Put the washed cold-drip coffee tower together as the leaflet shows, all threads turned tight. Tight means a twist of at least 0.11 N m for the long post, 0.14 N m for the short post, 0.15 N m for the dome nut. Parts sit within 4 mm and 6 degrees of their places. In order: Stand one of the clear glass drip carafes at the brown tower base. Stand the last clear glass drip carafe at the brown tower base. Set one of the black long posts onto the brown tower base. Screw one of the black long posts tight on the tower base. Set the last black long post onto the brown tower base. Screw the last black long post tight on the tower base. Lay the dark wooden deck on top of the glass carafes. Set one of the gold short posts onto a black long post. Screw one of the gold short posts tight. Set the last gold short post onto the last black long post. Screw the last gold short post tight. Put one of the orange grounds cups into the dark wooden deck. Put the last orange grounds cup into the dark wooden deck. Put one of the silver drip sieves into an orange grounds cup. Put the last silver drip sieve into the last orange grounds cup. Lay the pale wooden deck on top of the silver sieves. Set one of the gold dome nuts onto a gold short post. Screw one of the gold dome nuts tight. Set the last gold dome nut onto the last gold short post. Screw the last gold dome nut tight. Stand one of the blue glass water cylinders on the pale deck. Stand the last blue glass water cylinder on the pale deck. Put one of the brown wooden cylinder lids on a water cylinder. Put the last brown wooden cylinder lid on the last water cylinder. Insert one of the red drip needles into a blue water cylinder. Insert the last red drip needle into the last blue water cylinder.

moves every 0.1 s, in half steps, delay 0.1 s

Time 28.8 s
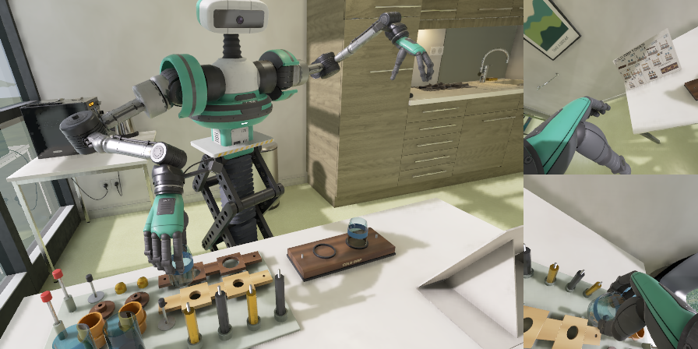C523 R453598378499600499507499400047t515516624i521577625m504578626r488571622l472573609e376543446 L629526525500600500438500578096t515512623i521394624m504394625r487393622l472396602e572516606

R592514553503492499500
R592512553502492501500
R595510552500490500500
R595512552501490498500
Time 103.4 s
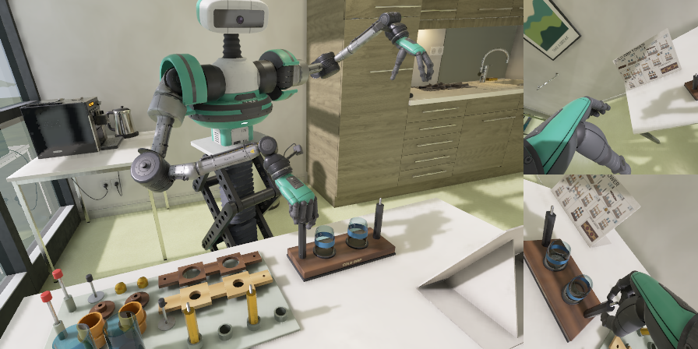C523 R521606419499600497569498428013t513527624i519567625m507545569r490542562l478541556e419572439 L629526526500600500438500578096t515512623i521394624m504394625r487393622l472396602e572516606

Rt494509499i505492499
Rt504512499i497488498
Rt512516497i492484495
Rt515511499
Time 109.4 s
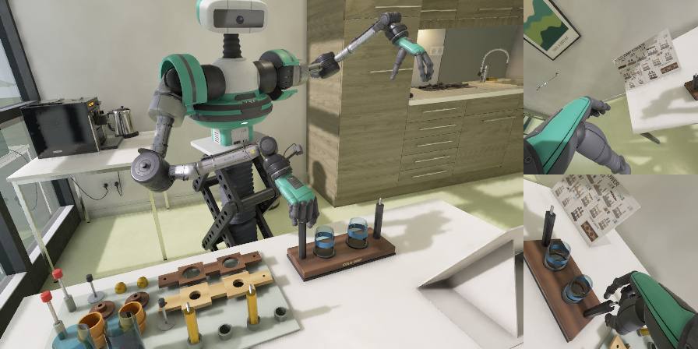C523 R521606419499600497569498428008t504531624i528563625m507545569r490542562l478541556e419572439 L629526526500600500438500578096t515512623i521394624m504394625r487393622l472396602e572516606

Rt511515498i493485496
Rt513516497i492484495
R500500500t514511498i493489495
Rt515511498
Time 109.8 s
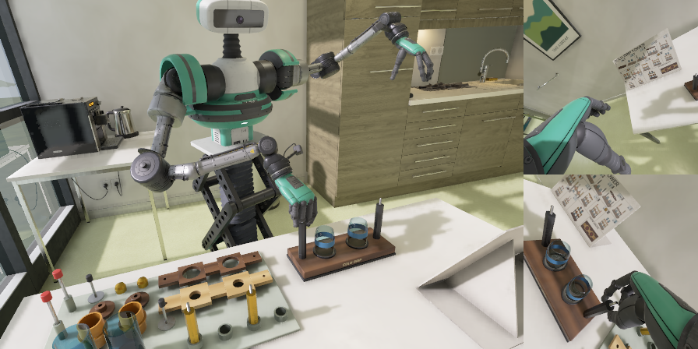C523 R521606419499600497569498428000t503537624i528556625m507545569r490542562l478541556e419572439 L629526526500600500438500578096t515512623i521394624m504394625r487393622l472396602e572516606

Rt515512496i494488494
Rt514514495i495487494
Rt514516494
Rt513517493i496484493
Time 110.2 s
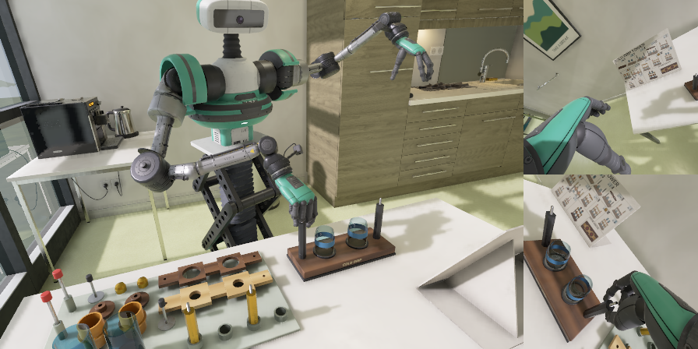C523 R521606419499600497569498428004t508534624i523560625m507545569r490542562l478541556e419572439 L629526526500600500438500578096t515512623i521394624m504394625r487393622l472396602e572516606

Ri496483493
Rt510519493
hold
Rt501499500i499502500
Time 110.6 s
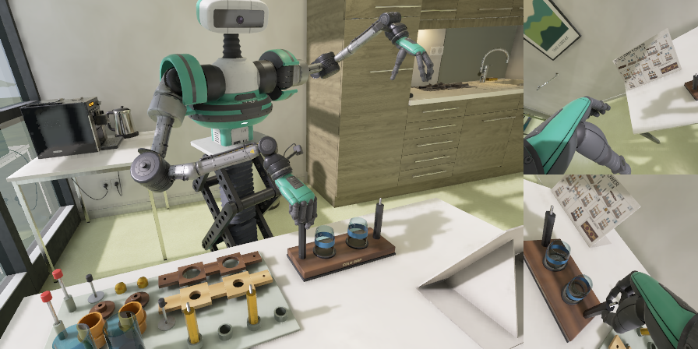C523 R521606419499600497569498428007t516532624i516562625m507545569r490542562l478541556e419572439 L629526526500600500438500578096t515512623i521394624m504394625r487393622l472396602e572516606

Rt499496499i499505500
Ri500504500
Rt493498500i505502500
Rt488501500i511498500
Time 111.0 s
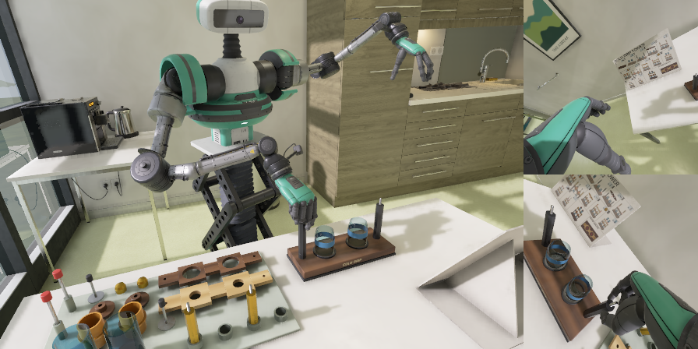C523 R521606419499600497569498428012t517529624i515566625m507545569r490542562l478541556e419572439 L629526526500600500438500578096t515512623i521394624m504394625r487393622l472396602e572516606

Rt485506500i514494500
Rt490508500i510493500
Rt499510500i502491499
Rt508514498i494486496
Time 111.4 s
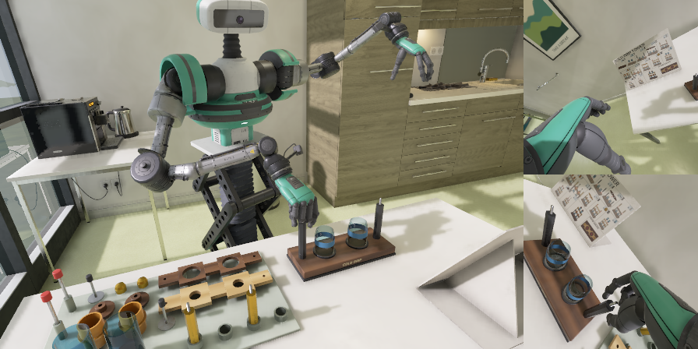C523 R521606419499600497569498428006t501532624i529562625m507545569r490542562l478541556e419572439 L629526526500600500438500578096t515512623i521394624m504394625r487393622l472396602e572516606

Rt513516497i492483494
Rt515511498i494488495
hold
Rt515511497i494488495
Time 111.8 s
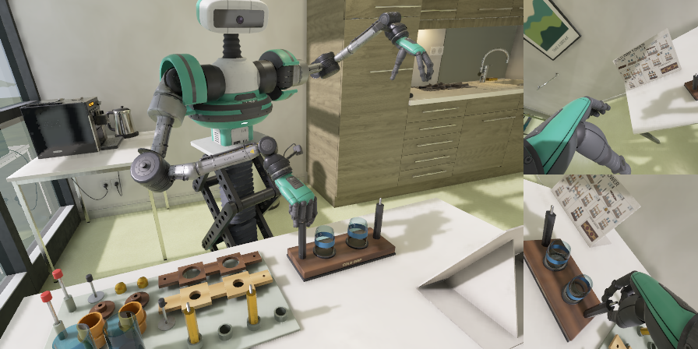C523 R521606419499600497569498428000t503537624i527557625m507545569r490542562l478541556e419572439 L629526526500600500438500578096t515512623i521394624m504394625r487393622l472396602e572516606

Rt514513496i494487494
Rt514515494i494486493
Ri495485493
Rt513518493i496484493
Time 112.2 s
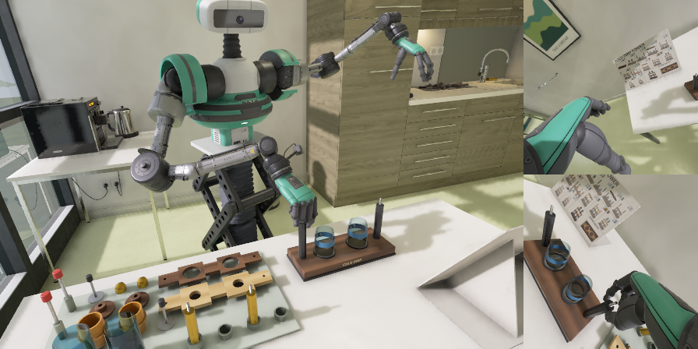C523 R521606419499600497569498428004t508533625i523560625m507545569r490542562l478541556e419572439 L629526526500600500438500578096t515512623i521394624m504394625r487393622l472396602e572516606

Ri497483493
hold
Rt503499499i497501500
Rt502496499i499504500
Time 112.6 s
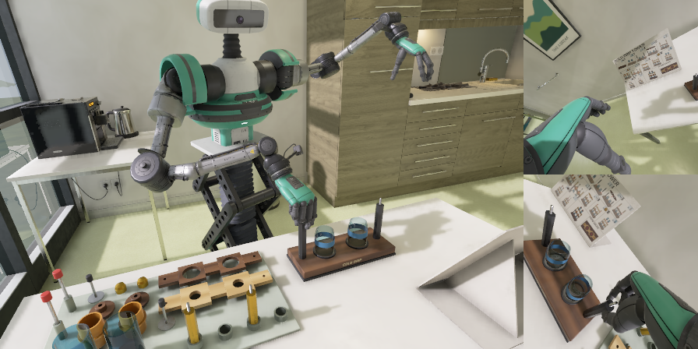C523 R521606419499600497569498428007t515532624i516563625m507545569r490542562l478541556e419572439 L629526525500600500438500578096t515512623i521394624m504394625r487393622l472396602e572516606

Rt501496499i499504499
Rt497497500i503503500
Rt490500500i509500500
Rt486505500i513496500
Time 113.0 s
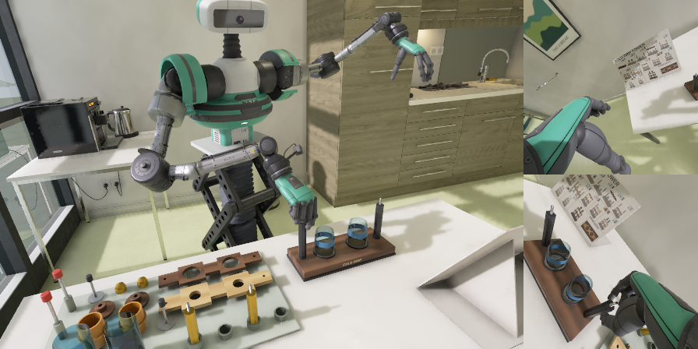C523 R521606419499600497569498428013t516528624i516567625m507545569r490542562l478541556e419572439 L629526526500600500438500578096t515512623i521394624m504394625r487393622l472396602e572516606

Rt487507500i512493500
Rt494509500i505492499
Rt504512499i497488498
Rt512516497i492484495
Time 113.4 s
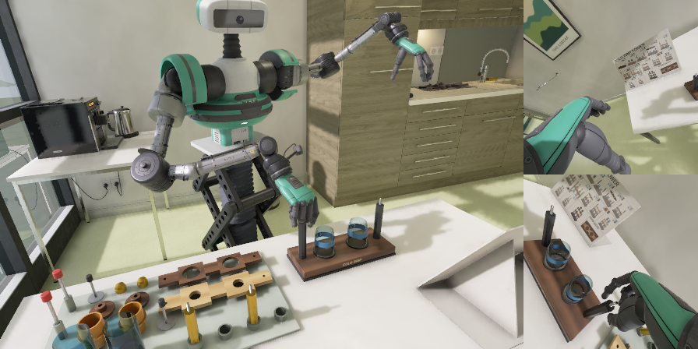C523 R521606419499600497569498428004t501534624i530561625m507545569r490542562l478541556e419572439 L629526526500600500438500578096t515512623i521394624m504394625r487393622l472396602e572516606

Rt516511498
hold
Rt515511497i495488495
Rt514513496i495487494
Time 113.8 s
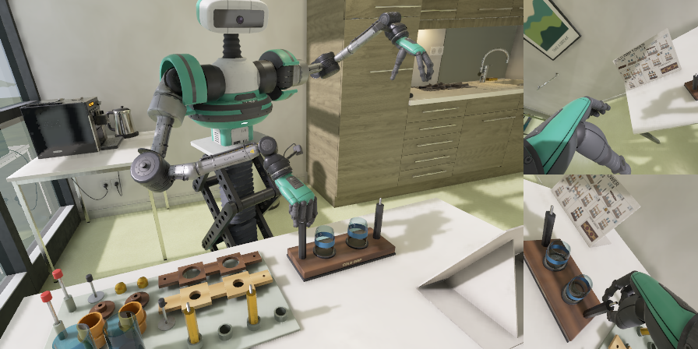C523 R521606419499600496569498428001t505536624i526558625m507545569r490542562l478541556e419572439 L629526526500600500438500578096t515512623i521394624m504394625r487393622l472396602e572516606

Rt514514495i494486494
Rt513516494i494485493
Rt513517493
Rt511519493
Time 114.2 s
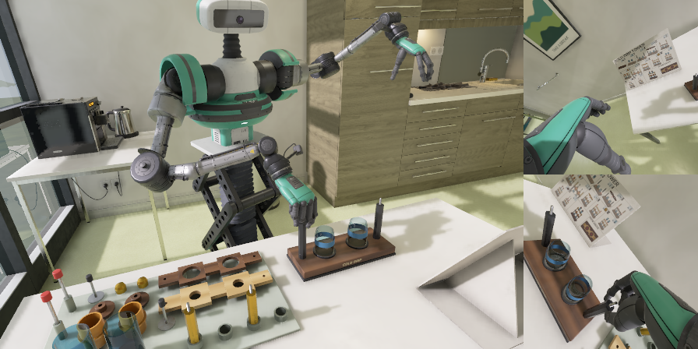C523 R521606419500600497569498428005t509532624i521561625m507545569r490542562l478541556e419572439 L629526526500600500438500578096t515512623i521394624m504394625r487393622l472396602e572516606

Ri500482493
Rt503500500i498500500
Rt502498500i498503500
Rt501496499i498504499
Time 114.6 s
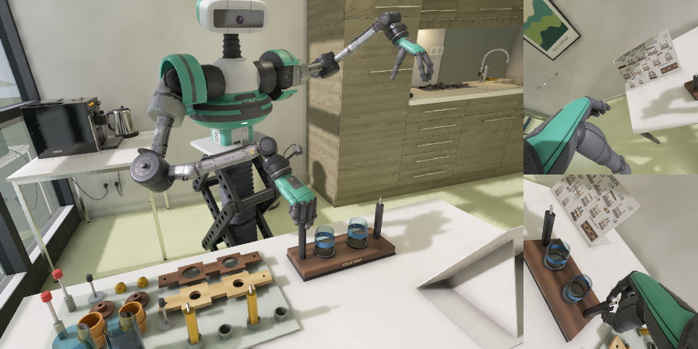C523 R521606419499600497569498428007t515531624i516563625m507545569r490542562l478541556e419572439 L629526525500600500438500578096t515512623i521394624m504394625r487393622l472396602e572516606

Rt499497499i501503499
Rt493498500i506501500
Rt487502500i512497500
Rt486506500i513494500
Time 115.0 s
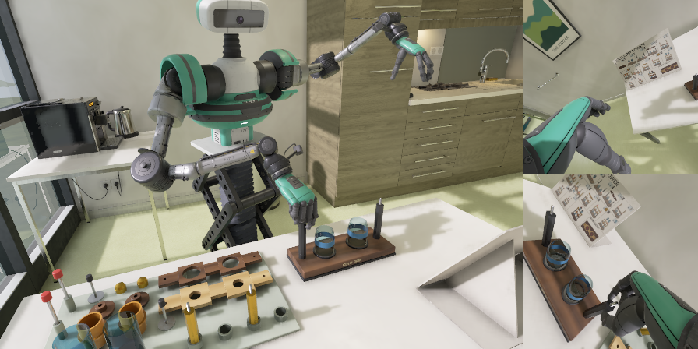C523 R521606419499600497569498428013t514528624i517567625m507545569r490542562l478541556e419572439 L629526526500600500438500578096t515512623i521394624m504394625r487393622l472396602e572516606

Rt491508500i508493500
Rt501511499i500490498
Rt510515498i494485496
Rt513516496i492483494
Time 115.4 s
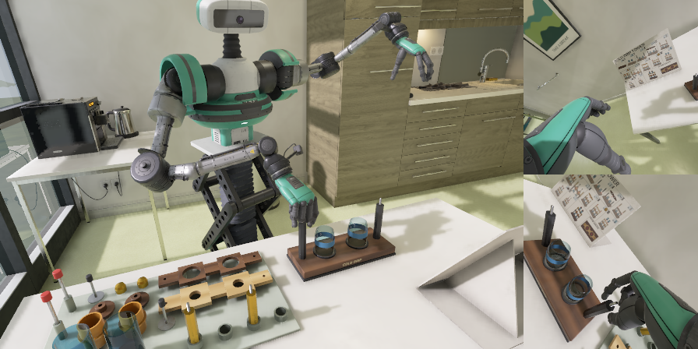C523 R521606419499600497569498428002t501535624i529559625m507545569r490542562l478541556e419572439 L629526526500600500438500578096t515512623i521394624m504394625r487393622l472396602e572516606

Rt515511498i494488496
hold
Rt515512497i495488495
Rt514514495i494487494
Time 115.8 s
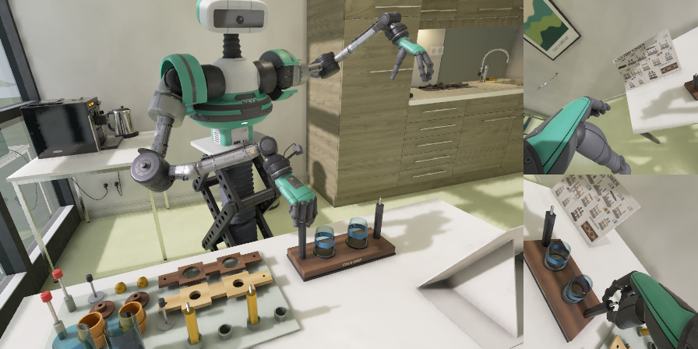C523 R521606419500600496569498428001t505535624i526558625m507545569r490542562l478541556e419572439 L629526526500600500438500578096t515512623i521394624m504394625r487393622l472396602e572516606

Rt514515494i494486493
Rt513517493
Rt512518493i497483493
Rt510519493
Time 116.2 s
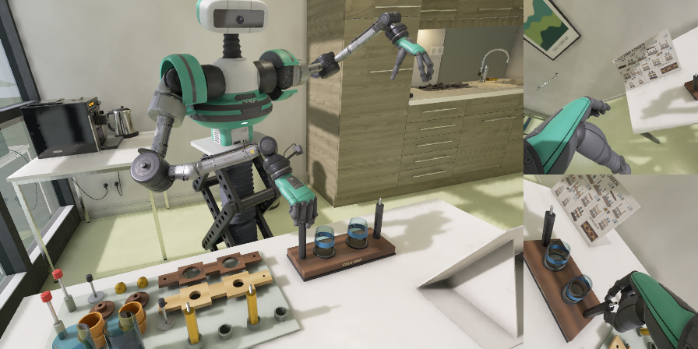C523 R521606419499600497569498428006t511532624i520561625m507545569r490542562l478541556e419572439 L629526526500600500438500578096t515512623i521394624m504394625r487393622l472396602e572516606

hold
Rt502499500i498502500
Rt501496500i498505500
Rt500496499
